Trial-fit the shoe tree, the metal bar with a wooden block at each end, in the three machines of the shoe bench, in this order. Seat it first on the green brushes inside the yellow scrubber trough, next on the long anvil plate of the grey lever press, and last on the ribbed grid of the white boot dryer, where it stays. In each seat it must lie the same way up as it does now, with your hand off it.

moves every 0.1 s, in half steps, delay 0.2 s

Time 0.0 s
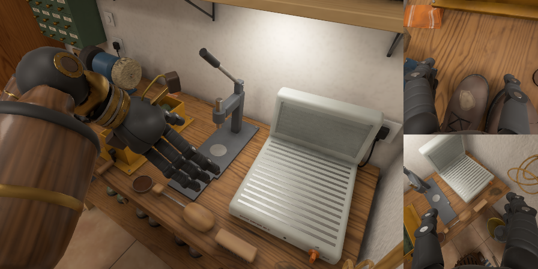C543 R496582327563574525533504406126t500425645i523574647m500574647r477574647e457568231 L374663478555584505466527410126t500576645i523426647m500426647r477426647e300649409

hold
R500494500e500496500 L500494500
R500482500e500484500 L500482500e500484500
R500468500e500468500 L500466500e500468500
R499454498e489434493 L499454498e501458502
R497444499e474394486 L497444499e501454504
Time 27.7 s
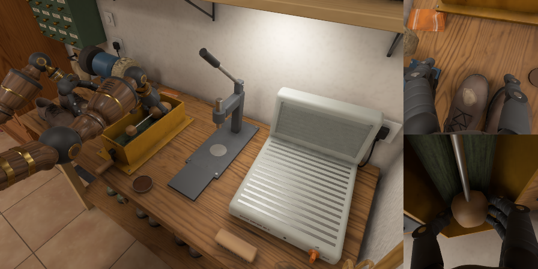C543 R452660463515590541420487558064t500458645i523536647m500540647r477534646e410612360 L374658479555584504466527410126t500576645i523426647m500426647r477426647e300644409

R505434485
R517444464
R532468435
R542488415
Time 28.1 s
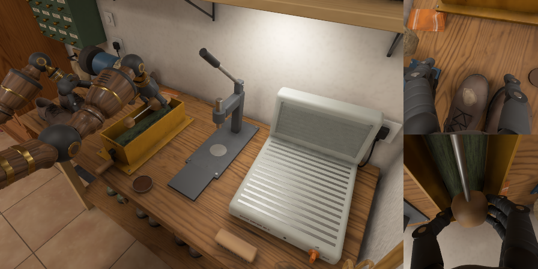C543 R453648462515590541420487558064t500458645i523536647m500540647r477534646e410611360 L374658479555584504466527410126t500576645i523426647m500426647r477426647e300644410

R543500408
R548506408
R549510412
R553520417
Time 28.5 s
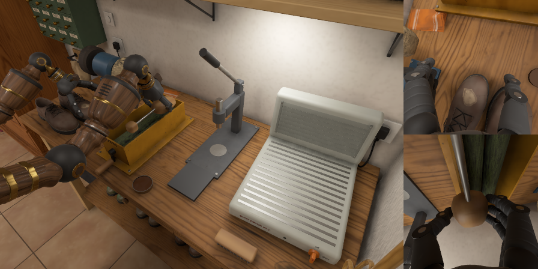C543 R461644446515590541420487558064t500458645i523536647m500540647r477534646e413624352 L374658478555584504466527410126t500576645i523426647m500426647r477426647e300644410

R559532423
R565542432
R566548442
R568552448
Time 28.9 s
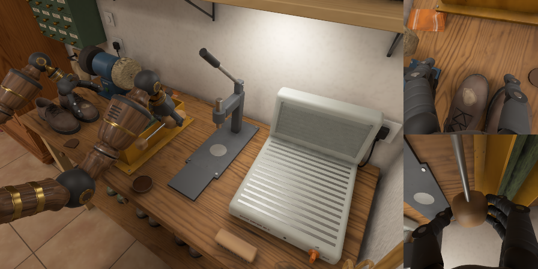C543 R473648428515590541420487558064t500458645i523536647m500540647r477534646e420634340 L374658479555584504466527410126t500576645i523426647m500426647r477426647e300644410

R568554448
R568548448
R568540448
R563528452
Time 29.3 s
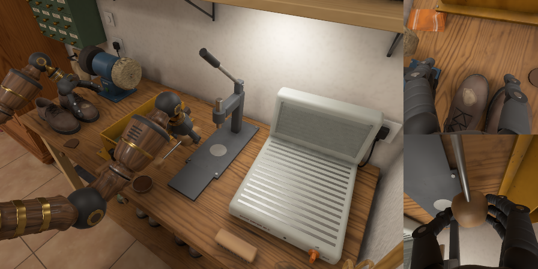C543 R488660416515590541420487558064t500458645i523536647m500540647r477534646e429638329 L374658479555584504466527410126t500576645i523426647m500426647r477426647e300644409

R552518460
R533510473
R515502488
hold
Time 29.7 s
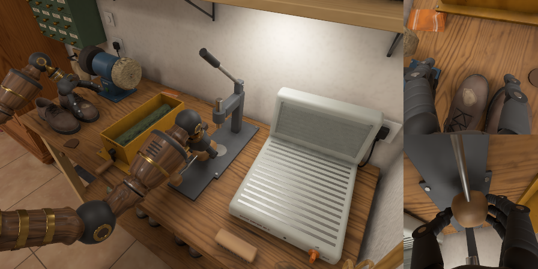C543 R501667406515590541420487558064t500458645i523536647m500540647r477534646e437637320 L374658478555584505466527410126t500576645i523426647m500426647r477426647e300644409

hold
hold
hold
hold
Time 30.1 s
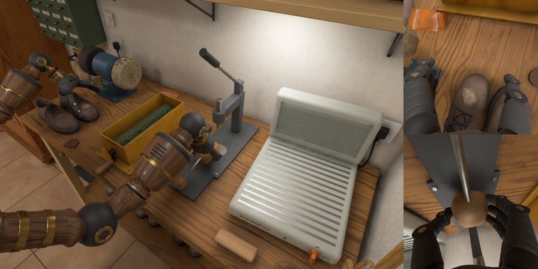C543 R503668404515590541420487558064t500458645i523536647m500540647r477534646e438637319 L374658478555584504466527410126t500576645i523426647m500426647r477426647e300644409

R497496499
hold
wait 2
R511504513
R522508526
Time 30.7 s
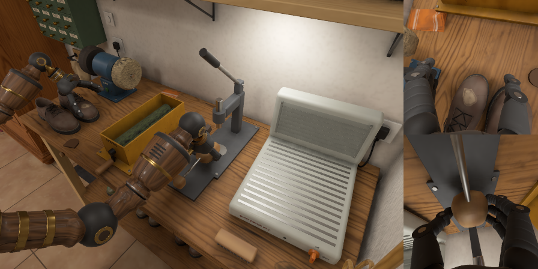C543 R503667404515590541420487558064t500458645i523536647m500540647r477534646e438637319 L374658478555584504466527410126t500576645i523426647m500426647r477426647e300644409

R524512532
R521518529
R518522519
R510524511
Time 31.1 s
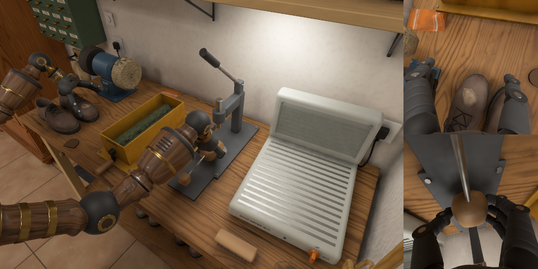C543 R507670410515590541420487558064t500458645i523536647m500540647r477534646e440632324 L374658479555584505466527410126t500576645i523426647m500426647r477426647e300644409

R503522503
R501516502
R500508500
hold
